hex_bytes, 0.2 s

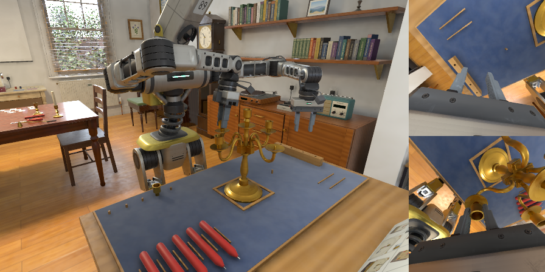R 62 256 817, -14 98 -13, 33 -8 -94, 27. L 395 302 894, 0 100 0, -99 0 13, 43. Base. Camera 1316, 0 35 94, 100 1 0

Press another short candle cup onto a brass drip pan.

80E7E184A7A081981DFFF8008008008008008009CC800800800
